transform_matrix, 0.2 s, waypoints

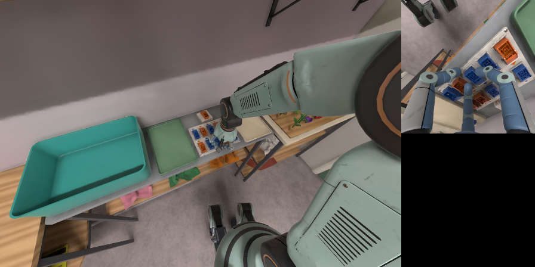R 361 90 47, 8 2 -100, 82 56 8, 32, tips 0 -24 146, 21 12 146, -20 12 147. Camera 50 206 592, 56 -3 -83, -6 -100 0
matrix: -0.562 0.823 0.081 0.361 0.827 0.562 0.024 0.090 -0.026 0.081 -0.996 0.047; gripper: 0.032; thumb: 0.000 -0.024 0.146; index: 0.021 0.012 0.146; middle: -0.020 0.012 0.147

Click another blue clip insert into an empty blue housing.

matrix: -0.800 0.594 0.088 0.359 0.598 0.801 0.034 0.090 -0.051 0.080 -0.996 0.047; index: 0.020 0.012 0.146; middle: -0.021 0.013 0.146
